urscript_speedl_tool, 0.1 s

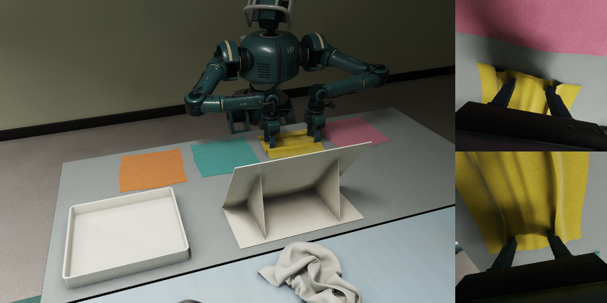R 159 790 1334, 0 100 1, 23 1 -97, 61. L 355 790 1378, 0 100 0, 22 0 -97, 61. Base. Camera 807, -1 53 85, 100 2 0

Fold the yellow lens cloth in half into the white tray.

speedl(in_tool([0.000, 0.000, 0.000, 0.00, 0.00, 0.00]), a=5) # right
rq_move(114) # right
speedl(in_tool([0.000, -0.001, -0.003, 0.00, 0.00, 0.00]), a=5) # left
rq_move(114) # left
set_base([0.000, 0.000, 0.00])
